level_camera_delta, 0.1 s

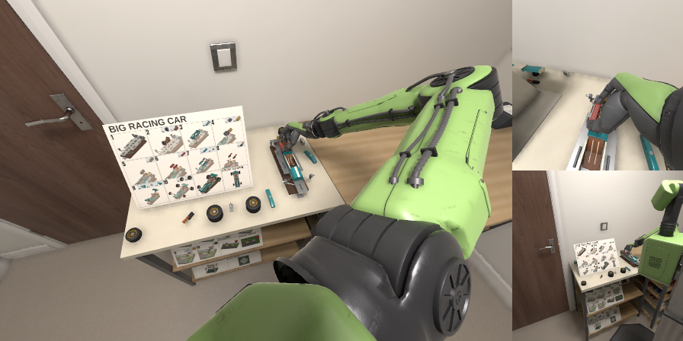R 107 539 552, -50 86 -12, -22 1 98, 25, tips 17 19 124, 15 74 125, 7 45 63, -10 43 56. Base. Head -38 52. Camera 623, 0 79 61, 100 0 0

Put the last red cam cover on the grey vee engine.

R500500500500500500501t500499500i500501500m500500500r500499500 B500500500
